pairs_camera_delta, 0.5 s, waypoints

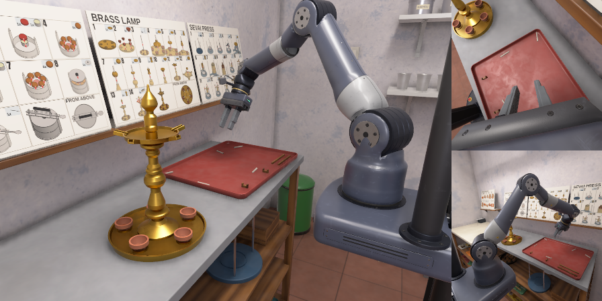R 2 -93 1143, -38 92 -8, -70 -23 68, 34. Base. Camera 427, 0 -95 -31

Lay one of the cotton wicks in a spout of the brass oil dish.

position x=+60 y=+22 z=+190 rotation rx=-6.5 ry=+15.4 rz=+15.2
